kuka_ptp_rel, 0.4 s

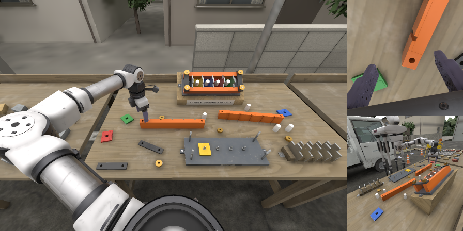R joints -65 103 95 96 77 84 27, 747 160 85, -1 0 -100, -83 -55 1, 80. Torso joints 599. Base. Head 0 45. Camera 251 0 573, 71 0 -71, 0 -100 0

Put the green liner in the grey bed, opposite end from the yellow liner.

PTP_REL {A1 2.94, A2 -2.34, A3 2.57, A4 -15.97, A5 0.74, A6 1.02, A7 5.67}
